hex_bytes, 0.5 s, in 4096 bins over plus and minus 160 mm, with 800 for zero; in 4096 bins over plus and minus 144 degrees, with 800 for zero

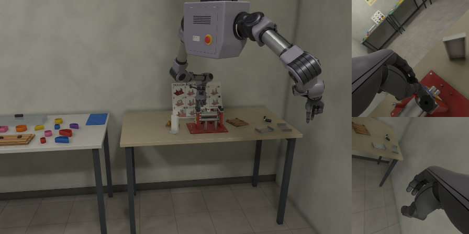R 681 509 1387, 0 100 0, 55 0 84, 36, tips 15 21 125, 23 72 126, 5 72 125, -11 40 66, -27 38 59. L 163 660 1995, 1 100 0, 13 0 99, 16, tips 20 -32 123, 22 -64 126, 5 -62 124, -12 -43 56, -28 -40 51. Base. Camera 822, 0 34 94, 100 0 0

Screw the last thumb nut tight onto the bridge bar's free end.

800800800800800800A0C800800800800800800800800800800800800800800800802802805800800800C7783D9B58B681D6CA86680070D8607FF80E80E800800800800800800
